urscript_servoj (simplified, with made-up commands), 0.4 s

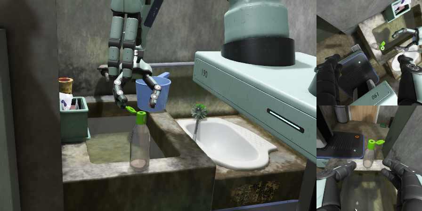R joints 83 51 17 97 -15 75 -92, 265 -477 171, 12 82 -57, 99 -9 8, 70, tips 0 -47 177, 15 46 178, -15 45 178. L joints -59 47 -11 108 5 40 94, 352 -230 373, -7 -25 -96, -41 -88 26, 152, tips 0 92 177, 15 -91 178, -15 -91 178. Torso joints 308. Camera 532 574 526, -29 -90 -32, -96 29 5
right: servoj([1.4529, 0.8922, 0.2942, 1.6994, -0.2655, 1.3119, -1.6065])
right: rq_move(138)
right: set_thumb([0.000, -0.047, 0.177])
right: set_index([0.015, 0.046, 0.178])
right: set_middle([-0.015, 0.045, 0.178])
left: servoj([-1.0372, 0.8138, -0.2004, 1.8812, 0.0877, 0.6967, 1.6351])
left: rq_move(0)
left: set_thumb([0.000, 0.092, 0.177])
left: set_index([0.015, -0.091, 0.178])
left: set_middle([-0.015, -0.091, 0.178])
set_torso([0.308])

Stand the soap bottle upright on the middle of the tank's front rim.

halt
